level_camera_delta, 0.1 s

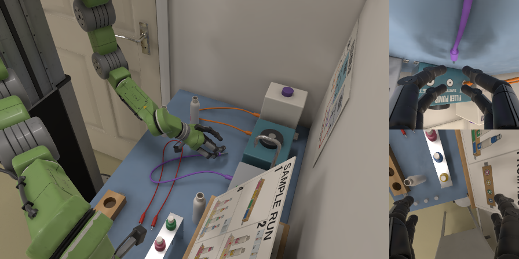R -116 591 157, 6 100 1, 80 -4 -60, 126, tips 18 -74 147, 18 74 147, -18 74 147, -18 -74 147. L 110 811 716, 79 60 15, -19 0 98, 24, tips 18 20 147, 18 -20 146, -18 -20 147, -18 21 147. Base. Camera 867, 2 71 70, 100 -3 0

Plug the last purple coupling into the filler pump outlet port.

R500500500500500500500i500500500m500500500r500500500 L499506500499500500499t500499500i500500500m500500500r500500500 B500500500
